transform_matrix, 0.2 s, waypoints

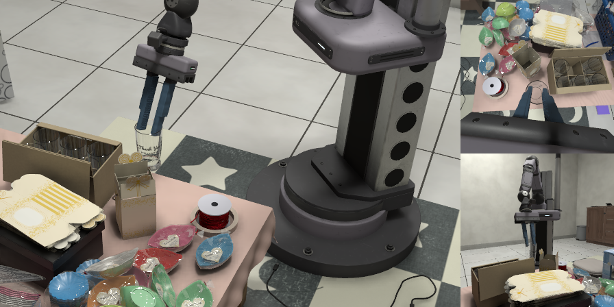R 543 62 175, 34 23 -91, 58 -82 0, 26. Camera 959 1370 1091, -34 -74 -58, -92 39 5
matrix: 0.744 0.576 0.339 0.543 0.526 -0.818 0.235 0.062 0.412 0.004 -0.911 0.175; gripper: 0.026

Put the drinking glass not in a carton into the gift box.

matrix: 0.786 0.510 0.348 0.543 0.466 -0.860 0.206 0.063 0.405 0.001 -0.914 0.211; gripper: 0.034
